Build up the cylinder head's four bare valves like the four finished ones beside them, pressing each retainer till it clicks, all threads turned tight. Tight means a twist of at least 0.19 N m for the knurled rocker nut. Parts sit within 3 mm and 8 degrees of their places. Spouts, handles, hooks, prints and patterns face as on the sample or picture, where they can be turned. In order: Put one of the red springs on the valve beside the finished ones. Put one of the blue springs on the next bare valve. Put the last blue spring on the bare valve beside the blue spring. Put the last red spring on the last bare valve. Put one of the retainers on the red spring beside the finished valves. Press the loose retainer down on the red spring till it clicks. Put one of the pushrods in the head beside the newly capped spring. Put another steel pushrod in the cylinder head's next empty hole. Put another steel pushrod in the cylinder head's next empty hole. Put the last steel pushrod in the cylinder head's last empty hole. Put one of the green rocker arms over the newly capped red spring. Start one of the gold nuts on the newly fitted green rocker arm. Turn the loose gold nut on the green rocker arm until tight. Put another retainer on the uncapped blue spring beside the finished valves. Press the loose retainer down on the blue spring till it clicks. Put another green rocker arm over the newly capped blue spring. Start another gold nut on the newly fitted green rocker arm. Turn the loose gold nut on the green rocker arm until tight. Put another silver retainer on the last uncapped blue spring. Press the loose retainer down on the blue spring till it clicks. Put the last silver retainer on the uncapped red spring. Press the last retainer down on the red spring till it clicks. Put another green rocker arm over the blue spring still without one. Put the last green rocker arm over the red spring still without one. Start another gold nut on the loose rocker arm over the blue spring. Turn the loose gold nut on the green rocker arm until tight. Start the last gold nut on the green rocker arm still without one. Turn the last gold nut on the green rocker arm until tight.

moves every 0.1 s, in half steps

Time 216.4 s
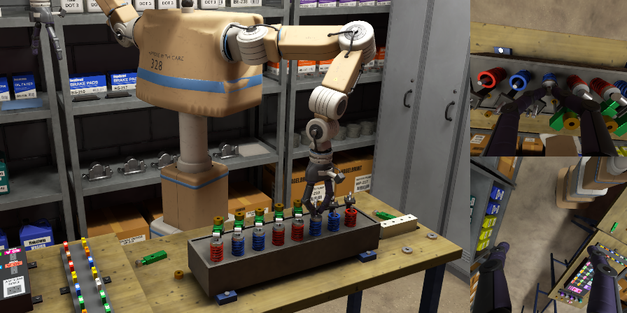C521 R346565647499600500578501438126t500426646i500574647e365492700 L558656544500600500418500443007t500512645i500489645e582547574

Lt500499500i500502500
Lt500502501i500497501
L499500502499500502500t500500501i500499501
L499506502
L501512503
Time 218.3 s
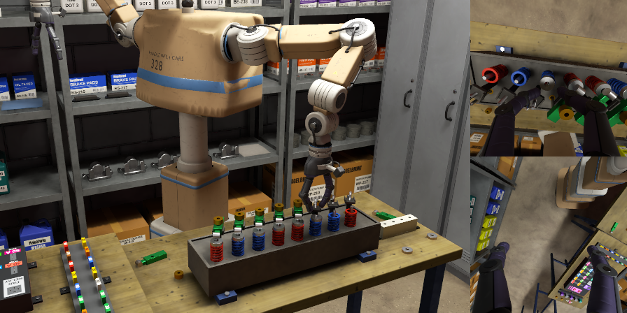C521 R346565646499600501578501438126t500426646i500574647e365492700 L556650544499600500419499441029t500524646i500478646e583545576

L433444505500474500500
L412460505500464500500
L401480502500460500500
L396494503500458500500
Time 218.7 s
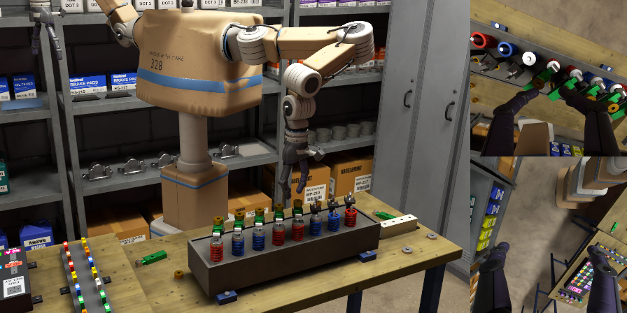C521 R346565647499600500578501438126t500426646i500574647e365492700 L538641545500600499436499424032t500525646i500476646e579547568

L397504504502458501500
L396510506502458501500
L399516506500458500500
L397522504500458500500
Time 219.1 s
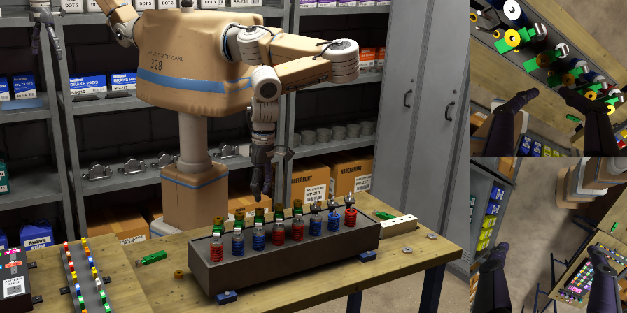C521 R346565647499600500578501438126t500426646i500574647e365492700 L517644545500600500461500408032t500525646i500476646e565556551

L397526504500458500500e397538427
L401530507500460500500e393522436
L402532505499460502500e391512447
L403534506499460502500e389506457
